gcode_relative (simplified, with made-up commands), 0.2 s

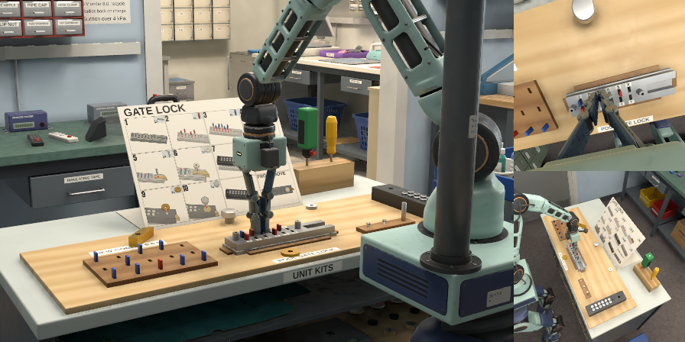R 430 165 936, -1 0 -100, 1 -100 0, 8. Base. Camera -841 912 1395, 84 -49 -23, -50 -86 0

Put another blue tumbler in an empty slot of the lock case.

G91 G1 X1.1 Y5.9 Z15.5 A0.0 B0.0 C0.0 S24.0
